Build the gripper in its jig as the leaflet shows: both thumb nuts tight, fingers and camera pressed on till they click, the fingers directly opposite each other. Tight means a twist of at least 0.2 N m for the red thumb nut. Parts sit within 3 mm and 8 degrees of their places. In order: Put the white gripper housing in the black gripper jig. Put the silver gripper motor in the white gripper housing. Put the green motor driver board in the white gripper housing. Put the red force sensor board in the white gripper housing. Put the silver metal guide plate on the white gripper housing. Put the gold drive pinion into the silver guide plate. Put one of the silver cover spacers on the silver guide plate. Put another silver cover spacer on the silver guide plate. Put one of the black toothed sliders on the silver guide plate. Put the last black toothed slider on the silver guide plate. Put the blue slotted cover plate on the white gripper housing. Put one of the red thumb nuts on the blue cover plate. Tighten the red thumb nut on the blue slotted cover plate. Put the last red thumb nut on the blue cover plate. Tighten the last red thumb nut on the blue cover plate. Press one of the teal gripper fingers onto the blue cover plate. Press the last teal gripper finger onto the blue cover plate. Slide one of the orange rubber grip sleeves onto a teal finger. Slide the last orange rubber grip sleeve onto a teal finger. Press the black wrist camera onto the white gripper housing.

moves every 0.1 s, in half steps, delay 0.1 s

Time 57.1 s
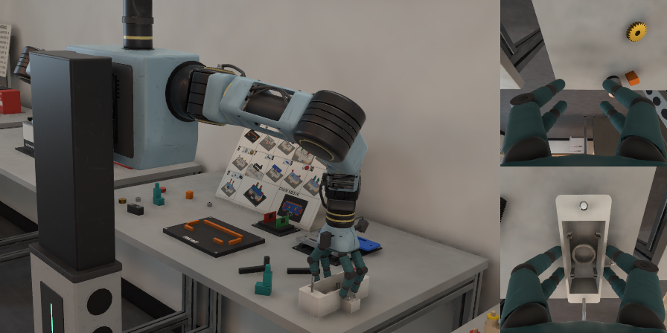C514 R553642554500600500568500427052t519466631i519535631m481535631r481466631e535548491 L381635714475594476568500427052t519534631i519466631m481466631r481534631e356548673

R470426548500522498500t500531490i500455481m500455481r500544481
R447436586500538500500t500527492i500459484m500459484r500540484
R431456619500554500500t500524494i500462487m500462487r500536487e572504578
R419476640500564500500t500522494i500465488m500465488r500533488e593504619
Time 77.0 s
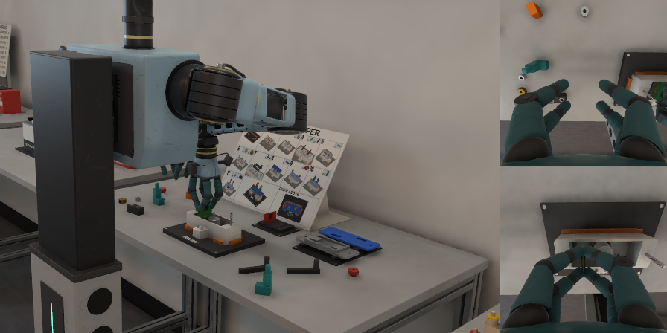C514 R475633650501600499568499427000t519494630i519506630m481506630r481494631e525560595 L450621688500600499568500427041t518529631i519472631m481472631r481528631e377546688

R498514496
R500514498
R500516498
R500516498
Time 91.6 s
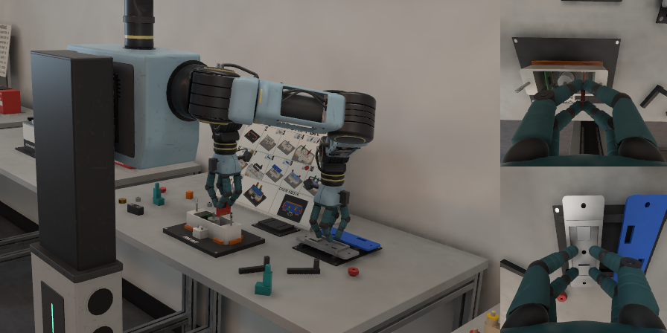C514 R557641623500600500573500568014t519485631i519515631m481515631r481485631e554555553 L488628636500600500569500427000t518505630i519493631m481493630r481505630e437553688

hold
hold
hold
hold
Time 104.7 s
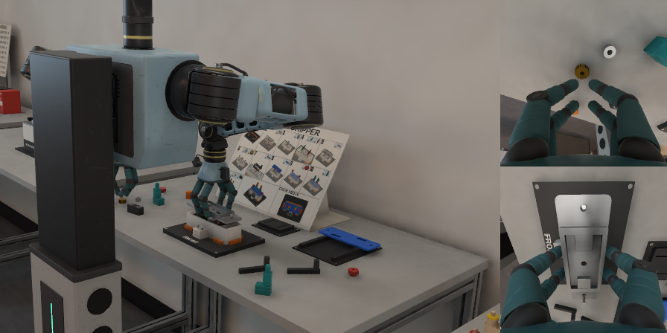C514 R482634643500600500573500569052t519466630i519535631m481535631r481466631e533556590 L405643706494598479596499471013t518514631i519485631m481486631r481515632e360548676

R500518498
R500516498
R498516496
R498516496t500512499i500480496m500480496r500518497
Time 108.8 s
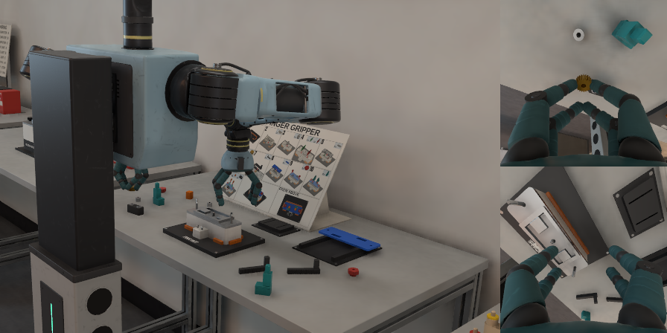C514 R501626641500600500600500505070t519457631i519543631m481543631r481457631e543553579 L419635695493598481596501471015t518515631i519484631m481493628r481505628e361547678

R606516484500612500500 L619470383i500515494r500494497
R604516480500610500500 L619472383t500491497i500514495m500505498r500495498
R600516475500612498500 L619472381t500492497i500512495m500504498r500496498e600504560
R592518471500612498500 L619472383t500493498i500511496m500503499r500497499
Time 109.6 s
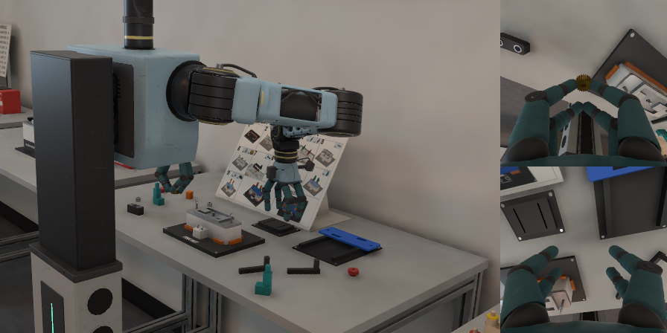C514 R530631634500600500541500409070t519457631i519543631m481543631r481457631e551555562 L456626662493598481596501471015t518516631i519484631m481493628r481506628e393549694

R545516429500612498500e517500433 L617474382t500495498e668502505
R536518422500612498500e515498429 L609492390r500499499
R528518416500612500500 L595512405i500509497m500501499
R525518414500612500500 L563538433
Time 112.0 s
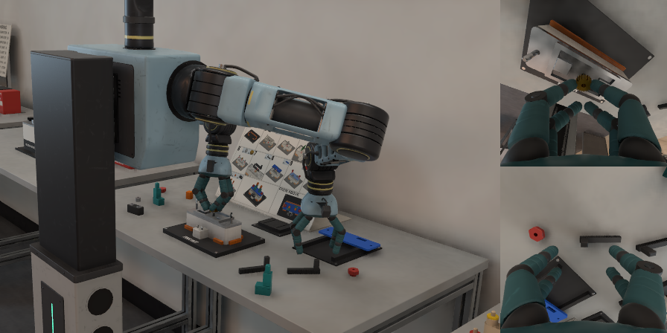C514 R546639595500600500401500490070t519457631i519543631m481543631r481457631e553556524 L481630639493598480596500471016t518516631i519484631m481490629r481509629e425554692

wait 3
L496504500
L496508500
L496512500
L498514500
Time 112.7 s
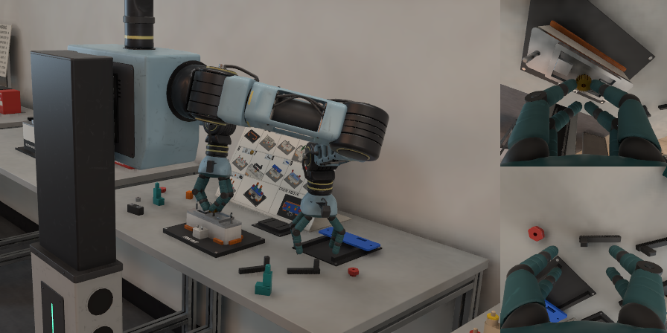C514 R546639595500600500401500490070t519457631i519543631m481543631r481457631e553556525 L481631639493598480596500471016t518516631i519484631m481490629r481509629e425555692

L498514498
L498516498
L498516498
L498516500
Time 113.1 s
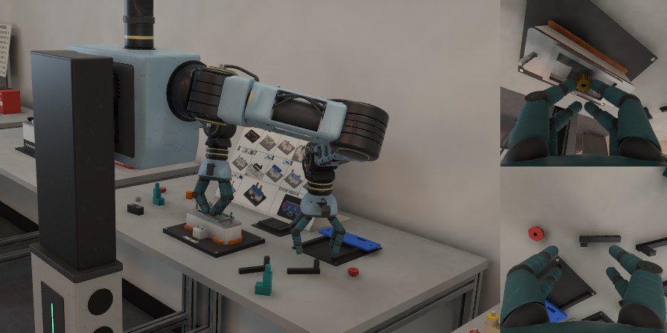C514 R546639595500600500401500490070t519457631i519543631m481543631r481457631e553556525 L481633639493598480596500471016t518516631i519484631m481490629r481509629e425556692

L496514500
hold
L498502500t500495498i500510496m500503499r500497499
hold
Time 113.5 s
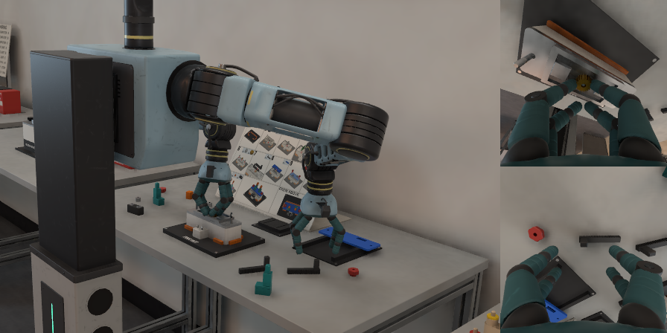C514 R546639595500600500401500490070t519457631i519543631m481543631r481457631e553556525 L481634639494598480596500471016t518516631i519484631m481490629r481509629e425556692

Lt500494498r500496499
Li500509497
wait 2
L496500500t500497499i500506498r500499500
L496498500t500499500i500501500m500501500r500500499
Lt500502500i500498500m500498500r500502500
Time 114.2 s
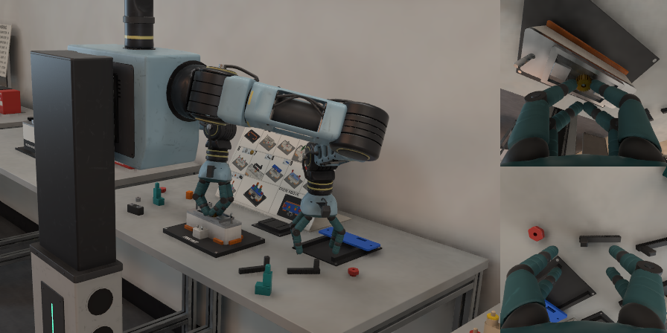C514 R546639595500600500401500490070t519457631i519543631m481543631r481457631e553556525 L481634639493598480596500471016t518516631i519484631m481492629r481506628e425556692

L498494500t500504500i500496500m500496500r500504500
L498478500m500495500r500504500
L500464504m500495501r500505501
L508466533500496500500i500499500m500493502r500508502
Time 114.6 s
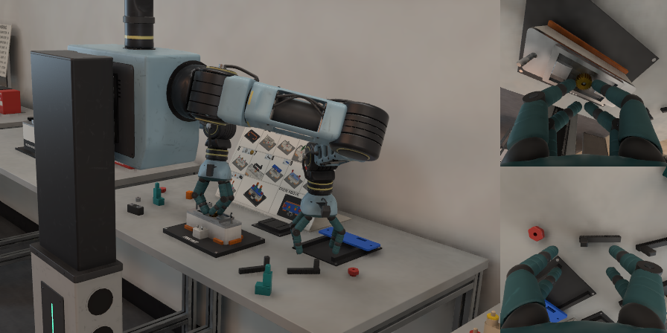C514 R546639595500600500401500490070t519457631i519543631m481543631r481457631e553556525 L481632639493598480596500471023t518520631i519480631m481488629r481510628e425555692

L517482567500492500500m500493502r500508502
L522506612500486500500r500507502
L519526642500482500500m500496501r500505501
L512538661500480500500
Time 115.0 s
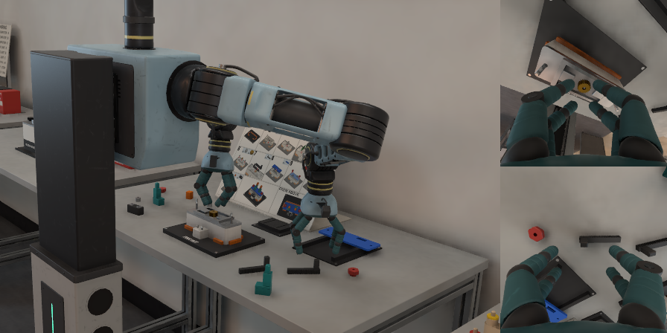C514 R546639595500600500401500490070t519457631i519543631m481543631r481457631e553556525 L483629647494598480597500474024t518520631i519480631m481482630r481517630e422553693

L501542671502480500500
L487542674502482500500m500499500
L475542673502482500500m500499500
L461542670502482498500r500501500
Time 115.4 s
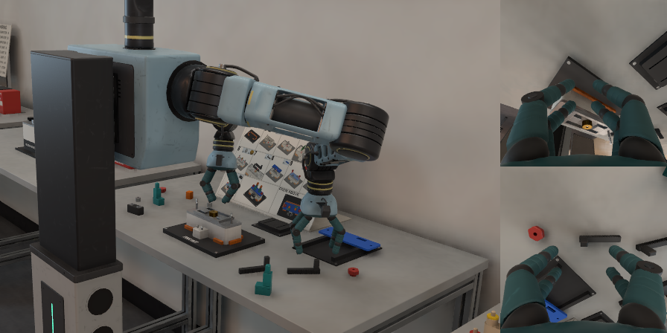C514 R546639595500600500401500490070t519457631i519543631m481543631r481457631e553556525 L483635676496598478599501485024t518520631i519480631m481480631r481520631e413555694

L454540661502482498500e476504502
L453534639502486498500e482504501
L460526607502488500500
L473516566
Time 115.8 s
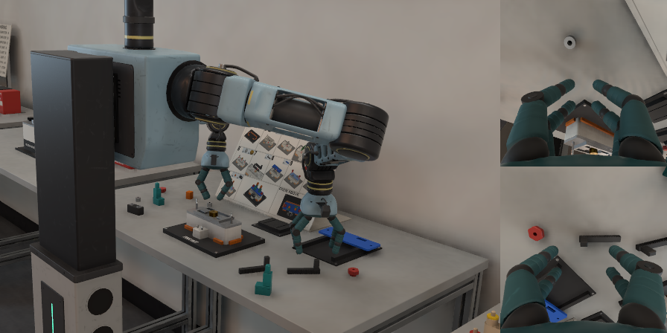C514 R546639595500600500401500490070t519457631i519543631m481543631r481457631e553556525 L477641700498598478600500494024t518520631i519480631m481480631r481520631e410556694

L483510533
hold
hold
hold
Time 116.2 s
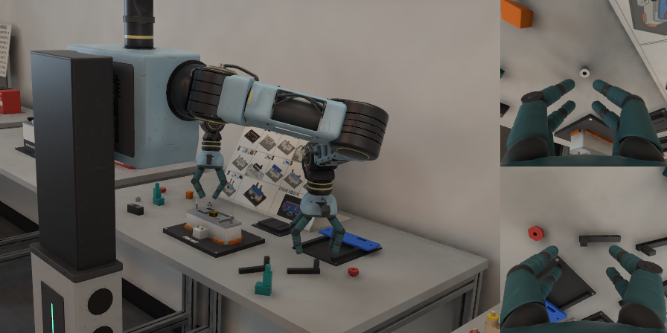C514 R546639595500600500401500490070t519457631i519543631m481543631r481457631e553556525 L474642706499598479600501496024t518520631i519480631m481480631r481521631e409557694

hold
L500520500502500498500t501506500i500494500m500494500r500506500
L502536502
L502544500
L500540500r500502500
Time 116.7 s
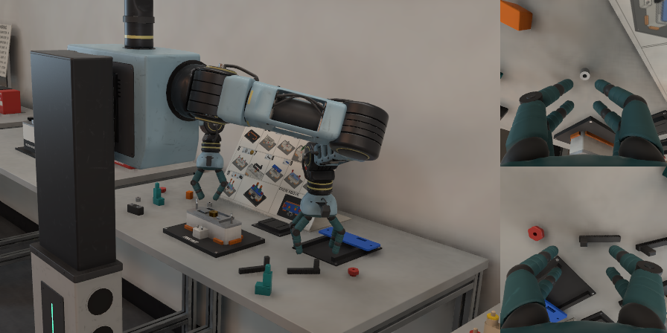C514 R546639595500600500401500490070t519457631i519543631m481543631r481457631e553556525 L474645706499598479600500496034t519525631i519476631m481475631r481525631e410558694

L498528498
hold
hold
hold
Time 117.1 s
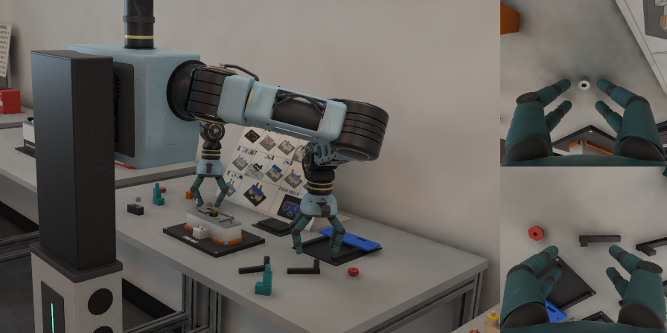C514 R546639595500600500401500490070t519457631i519543631m481543631r481457631e553556525 L474649706499598479600500496036t519526631i519474631m481474631r481526631e411560694

L498504500t500495500i500505500m500506500r500495500
Lt500489500i500511500m500512500r500489500
Lt500489500i500511500m500512500r500489500
Lt500489500i500511500m500510500r500489500
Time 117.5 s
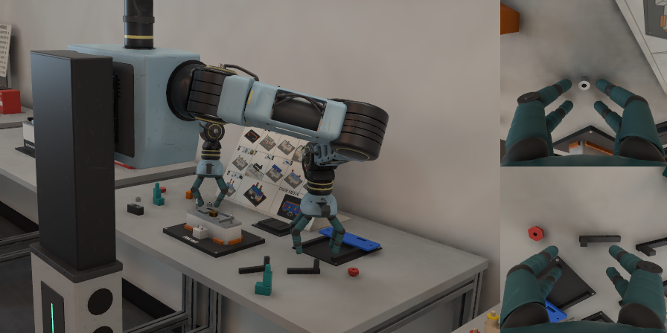C514 R546639595500600500401500490070t519457631i519543631m481543631r481457631e553556525 L474649706499598480600500496029t519523631i519477631m481478631r481522631e411560694

Lt500495498i500509497m500509497r500492497
L500502498t500489496i500517493m500517493r500484493
L500486498t500486494i500522490m500521490r500479490
L498464494500498500500t500489496i500517493m500514494r500486494
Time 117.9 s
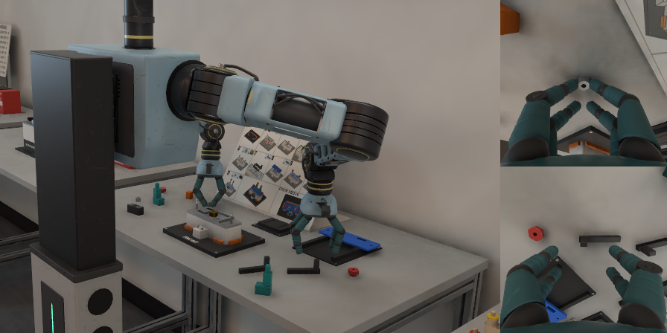C514 R546639595500600500401500490070t519457631i519543631m481543631r481457631e553556525 L474650706499598480600500496011t519514630i519487630m481494628r481507627e411560694

L498434480500490500500t500494498i500510497m500503499r500497499
L495412456500482500500t500496499i500507498m500501500r500499500
L492406415500464500500t500494498i500510496m500504498r500497499
L491412379498450500500t500492497i500513495m500506497r500494498
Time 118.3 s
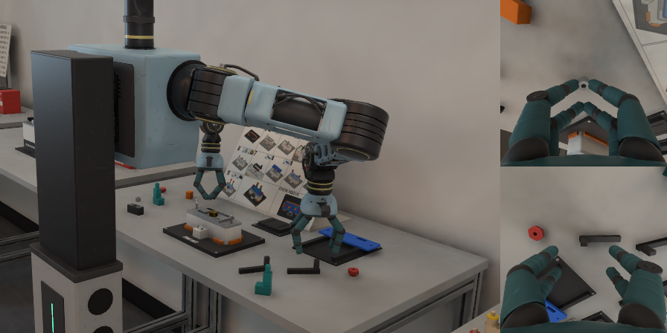C514 R546639596500600500401500490070t519457631i519543631m481543631r481457631e553556525 L474642704500598480600500500011t519513630i519486630m481494628r481507628e407556694

L489420353498440500500t500491496i500515493m500509495r500492496
L490426341498434500500t500489496i500517492m500510495r500490495
L488428337498432500500t500488495i500519491m500512494r500488494
L488432337498432500500i500520490m500513493r500487493e484480499
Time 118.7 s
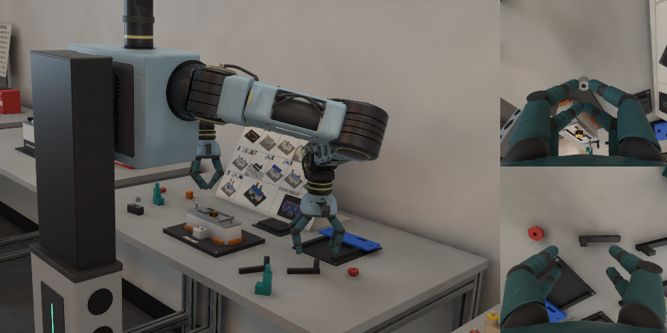C514 R546639595500600500400500490070t519457631i519543631m481543631r481457631e553556525 L474627681507598482594499533010t519513630i519487630m481495628r481506628e396550694

L488450343496434500500e500482502
L489472355496440500500e522490504
L492510395496456500500e530506502
L495538437
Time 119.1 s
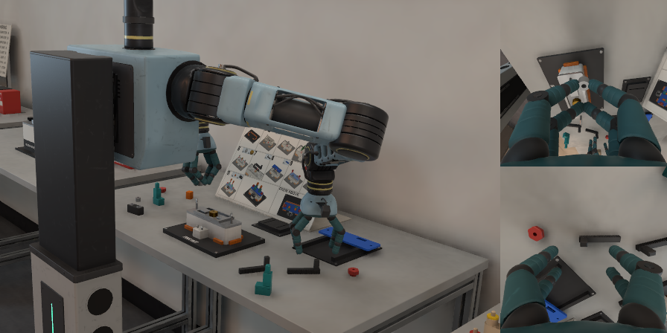C514 R546639595500600500401500490070t519457631i519543631m481543631r481457631e553556525 L473620658514598485578499563010t519513630i519487630m481495628r481506628e397548695

L496542474
hold
hold
Lt500492497i500513495m500506497r500494497
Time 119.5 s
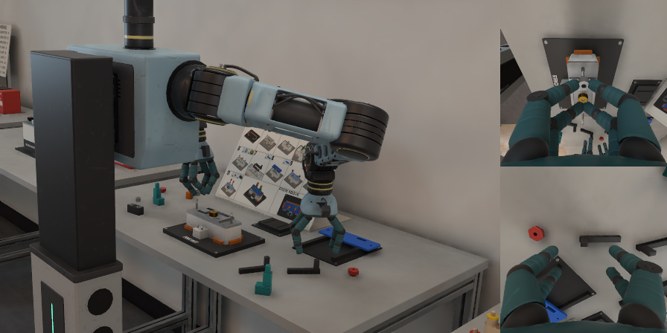C514 R546639595500600500401500490070t519457631i519543631m481543631r481457631e553556525 L472625653514598485573500568010t519513630i519487630m481495628r481506628e399551695

Lt500496499i500507498m500501500r500499500
hold
Li500508497
L500504500498500504500m500502499
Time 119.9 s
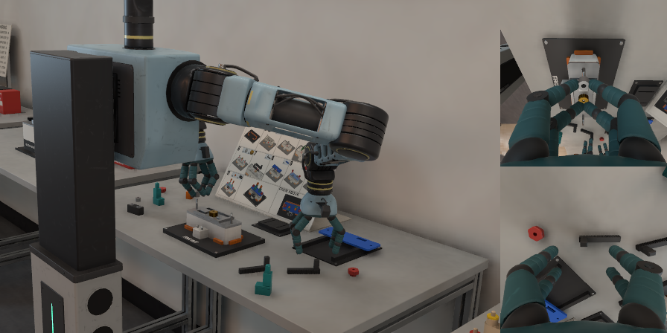C514 R546639595500600500401500490070t519457631i519543631m481543631r481457631e553556525 L472625653514598485573500568011t519514630i519486631m481494629r481507628e399551695

L500506500496500506500t500494498i500510497m500504499r500497499
L500510500
L500514498
L498516500
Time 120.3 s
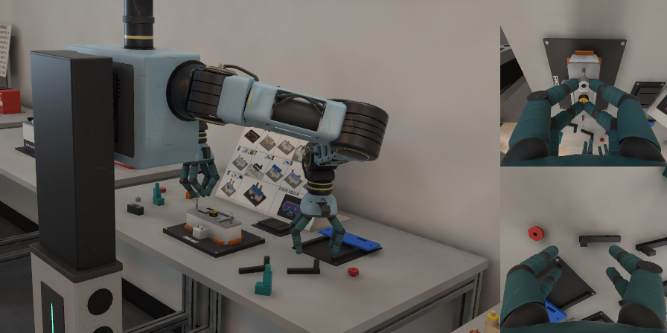C514 R546639595500600500401500490070t519457631i519543631m481543631r481457631e553556525 L473625653512598483573502568011t519514630i519487631m481494629r481507629e400551695

L498516498
L498516500
L498516498
L498518500
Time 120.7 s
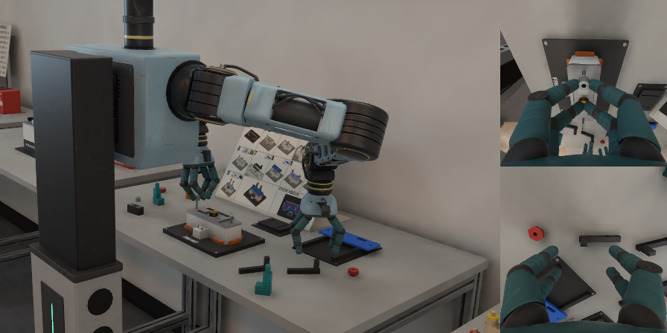C514 R546639595500600500401500490070t519457631i519543631m481543631r481457631e553556525 L473628653512598483573503568011t519514630i519487631m481494629r481507629e400552695

L498518498
L498518500
L498516498
L498516498
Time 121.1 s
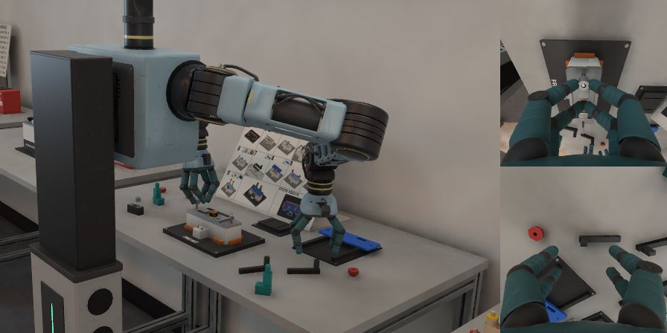C514 R546639595500600500401500490070t519457631i519543631m481543631r481457631e553556525 L473630653512598483573503568011t519514630i519487631m481494629r481507629e401553695

L498516498
L498516498
L498516500
L498516500
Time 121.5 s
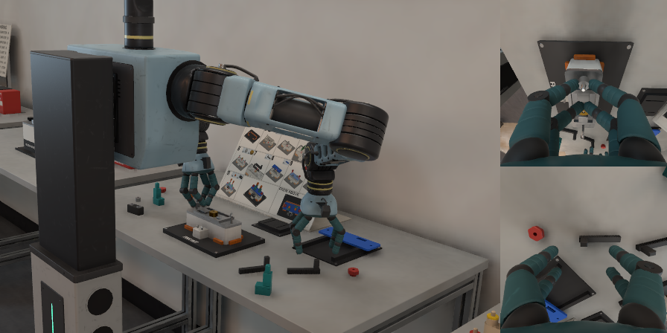C514 R546639595500600500401500490070t519457631i519543631m481543631r481457631e553556525 L473633653512598483573503568011t519514630i519487631m481494629r481507629e401554694

L498516500
hold
L498502498i500511495m500504498r500495498
Lt500493498i500513494m500506497r500494497
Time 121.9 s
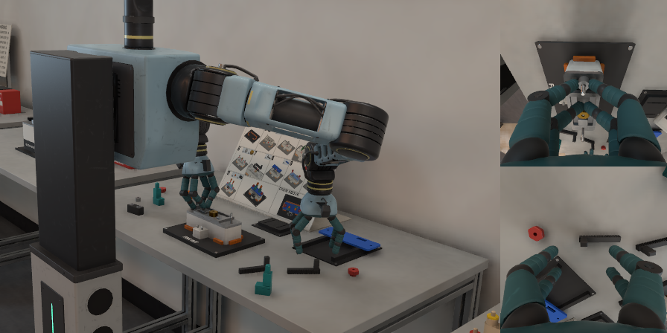C514 R546639595500600500401500490070t519457631i519543631m481543631r481457631e553556525 L473634653512598483573503568011t519513630i519487631m481494629r481507629e402555694

hold
hold
hold
hold
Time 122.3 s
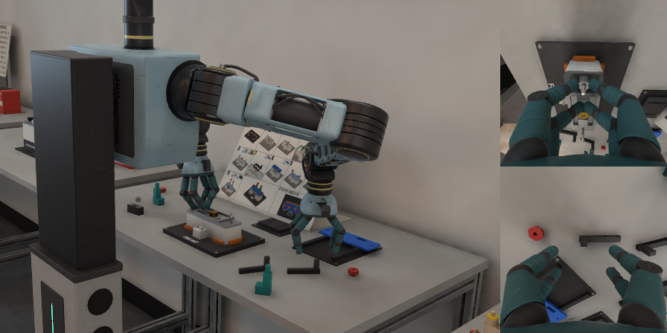C514 R546639595500600500401500490070t519457631i519543631m481543631r481457631e553556525 L473634653512598483573503568010t519514630i519487631m481494629r481507628e402555694

L500500500i500510496m500505498r500495498
Lt500497499i500504498m500502499r500498499
L500498500t500501500i500499500m500499500r500501500
L498494498t500503500i500497500m500497500r500503500
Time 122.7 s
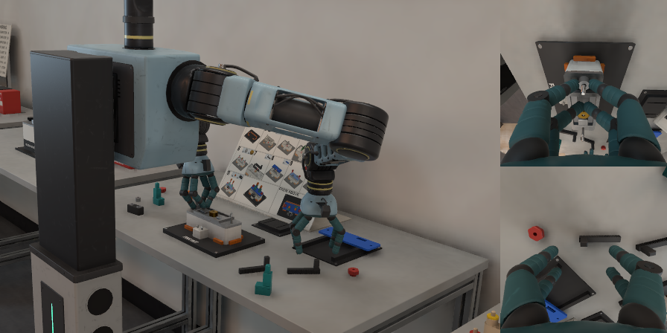C514 R546639595500600500401500490070t519457631i519543631m481543631r481457631e553556525 L473634653512598483573503568011t519514631i519487631m481494629r481507628e402555694

L498480498t500505500i500496500m500495500r500505500
L496462502t500513500i500488500m500484501r500514501
L487440515t500510500i500490500m500484502r500515502
L472428532500498500500m500486502
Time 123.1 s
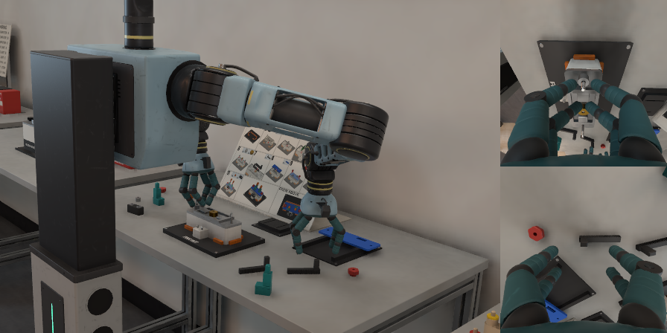C514 R546639595500600500401500490070t519457631i519543631m481543631r481457631e553556525 L472630653512598483573503568027t519522631i519479631m481485629r481515629e400553694

L445442566500492500500r500508501
L419468596500488500500r500504501
L401492617500486500500m500498500
L392506628502484500500
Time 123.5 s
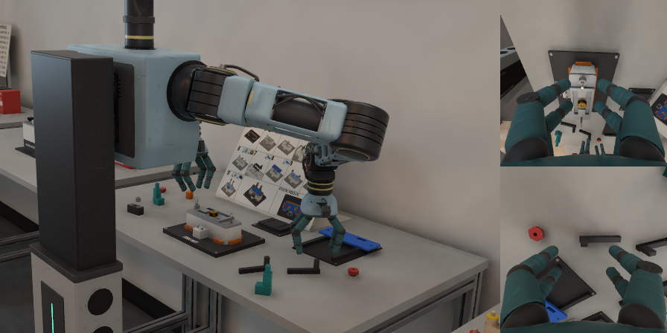C514 R546639595500600500401500490070t519457631i519543631m481543631r481457631e553556525 L466622661513598483571503571036t519526631i519474631m481476631r481525630e388549692

L390510630502484500500m500499500
L390512632502484500500
L390512632502484500500
L390512632502484500500
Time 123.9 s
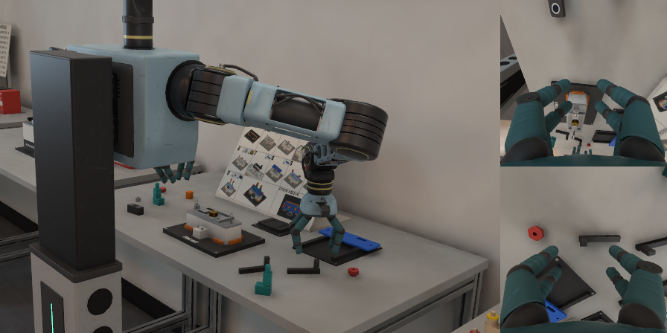C514 R546639595500600500400500490070t519457631i519543631m481543631r481457631e553556525 L450622681515598485565502576036t519526631i519474631m481475631r481526631e368547683

L390510632502482500500
Re500500502 L390514630504482500500e461500463
L401528617504484500500
L416548600504488500500
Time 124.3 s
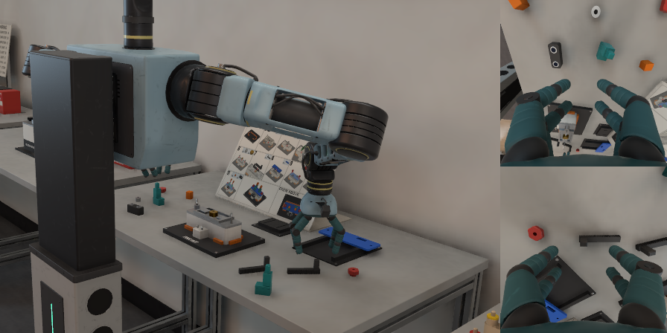C514 R546639595500600500401500490070t519457631i519543631m481543631r481457631e553556525 L431624704517598487557501582036t519526631i519474631m481475631r481526631e358546674

L443570566502492500500
L467584536
L485586513
L494576502
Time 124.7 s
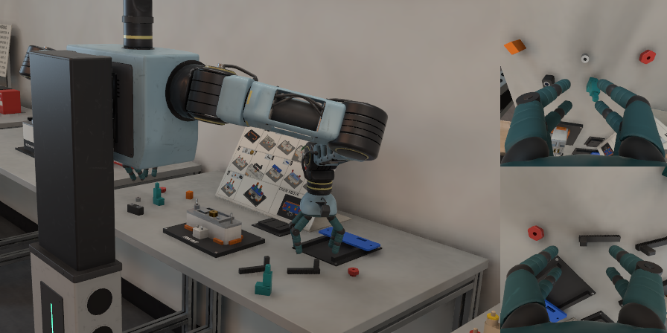C514 R546639596500600500401500490070t519457631i519543631m481543631r481457631e553556525 L422633714518598488553501585036t519526631i519474631m481474631r481526631e359547676

L498554498
L498530498
hold
hold
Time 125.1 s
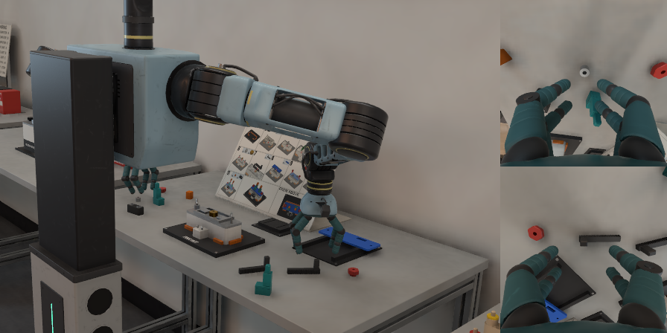C514 R546639596500600500401500490070t519457631i519543631m481543631r481457631e553556525 L421642714518598488553501585036t519526631i519474631m481474631r481526631e363548679

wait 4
L500500496
hold
hold
hold
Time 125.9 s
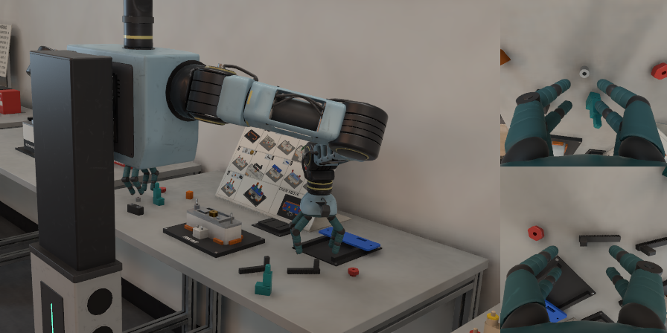C514 R546639596500600500401500490070t519457631i519543631m481543631r481457631e553556525 L421643714518598489553500585036t519526631i519474631m481474631r481526631e363548679

L498520500
L496536502
L496544502
L496540502
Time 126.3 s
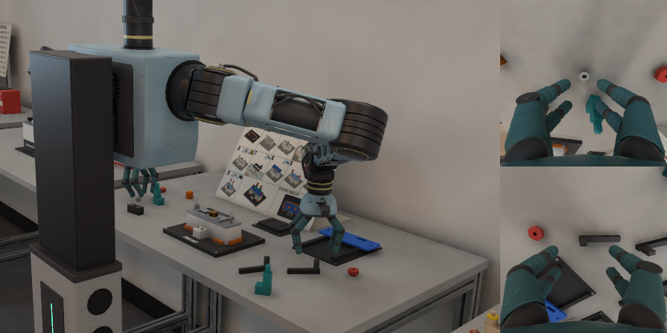C514 R546639595500600500401500490070t519457631i519543631m481543631r481457631e553556525 L421646714517598488553501585036t519526631i519474631m481474631r481526631e364548680

L498526500
hold
hold
hold
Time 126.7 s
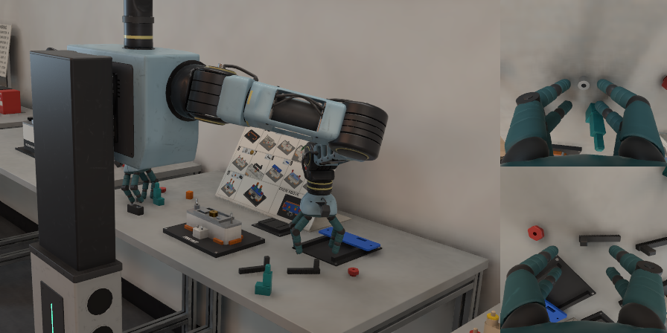C514 R546639595500600500401500490070t519457631i519543631m481543631r481457631e553556525 L421649715518598489553500585036t519526631i519474631m481474631r481526631e366549681

L500504498502500500500t499495500i500505500m500506500r500494500
Lt500489500i500512500m500512500r500488500
Lr500488500
Lt500489500i500512500m500507500r500493500
Lt500496500i500505500m500505500r500495500
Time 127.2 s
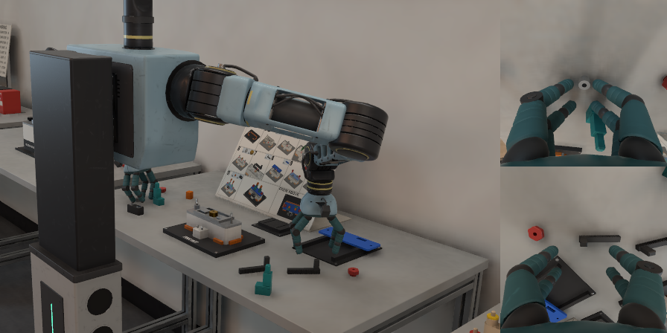C514 R546639595500600500401500490070t519457631i519543631m481543631r481457631e553556525 L421649714517598489553500585019t519517631i519482631m481484631r481516631e366549681

L500502500t500496500i500505500r500497500
L500488500t500498499i500506498m500505498r500494498
L500470500t500493496i500514494m500512494r500487494
L498454498t500488494i500521490m500519490r500481490
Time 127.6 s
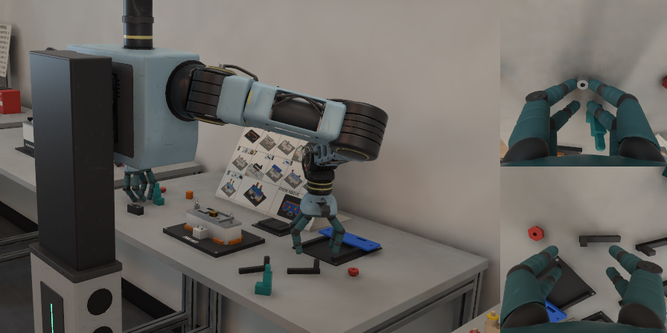C514 R546639596500600500401500490070t519457631i519543631m481543631r481457631e553556525 L421649715517598489553500585012t519513631i519485631m481489630r481511630e365549681

L498442498t500492496i500514494m500511495r500490495
L498440496t500491497i500516494m500509496r500491496
L502438496t500489496i500518492m500511495r500489495
L508440495t500488495i500520490m500513493r500487493
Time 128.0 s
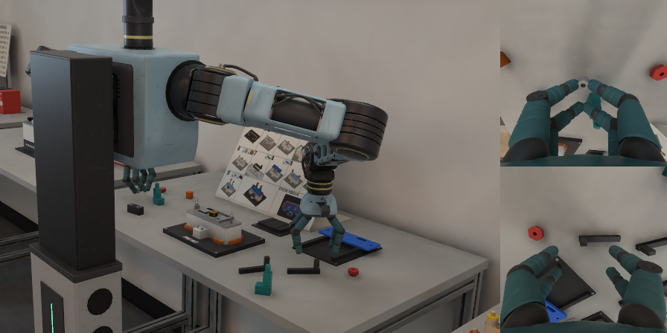C514 R546639595500600500400500490070t519457631i519543631m481543631r481457631e553556525 L421640715517598490553500585010t519513630i519486630m481494628r481505628e361547677

L523442492500502500500
L562454479500504500500m500513493
L603468464500508500500
L634480446500510500500t500490496i500516493m500510495r500490495
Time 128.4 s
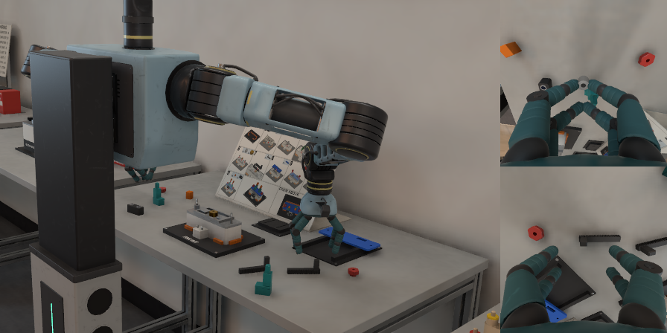C514 R546639596500600500401500490070t519457631i519543631m481543631r481457631e553556525 L424632714517598490553499585009t519512630i519487630m481494628r481505628e360546676

L649484433500510500500t500494498i500510496m500504498r500496498
L650486419500510498500t500496498i500507497m500502499r500499499e586508557
L647486409500510498500t500495498i500509497m500503499r500497499e596504553
L640486396500510498500t500493498i500511496m500506498r500494498e599502548
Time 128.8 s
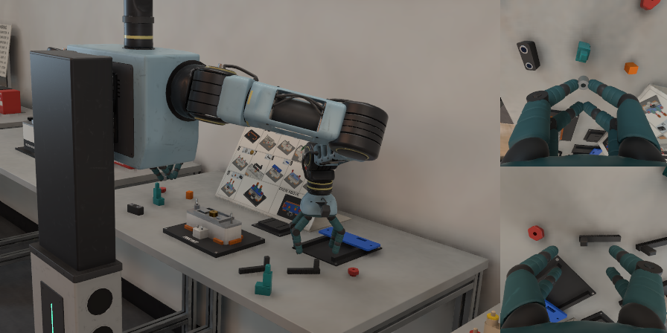C514 R546639596500600500401500490070t519457631i519543631m481543631r481457631e553556525 L449629704516598489558500581011t519513630i519486630m481493628r481506628e374548687

L633486390500510498500t500492497i500514494m500508497r500492496e609498544
L625486379500510498500t500490496i500516493m500510495r500490495e610500536
L618486372500510498500t500489495i500518492m500512494r500488494
L607486362498512498500t500488495i500520491m500513493r500486493
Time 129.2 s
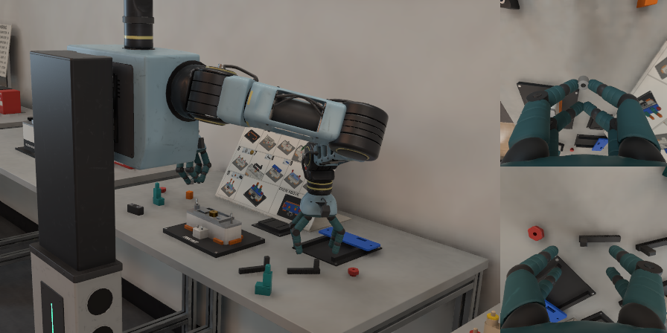C514 R546639595500600500401500490070t519457631i519543631m481543631r481457631e553556525 L468627690516598488562499579010t519513630i519486630m481494628r481506628e386548692

L597486355498512500500
L586486348498512500500t500487495i500521490m500514493
L576486343500510498500
L564488336500510498500e629500486
